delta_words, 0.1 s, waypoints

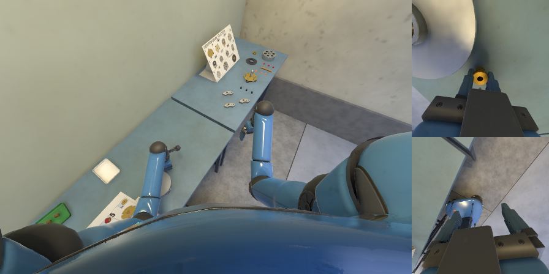R 246 716 424, 0 100 0, 99 0 17, 94. L -222 862 310, 0 100 0, -43 0 90, 31. Base. Camera 895, 0 86 51, 100 0 0

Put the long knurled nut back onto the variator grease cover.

R right 0 L left 3 up 45 near 12 ccw 5 close 11 B500500500
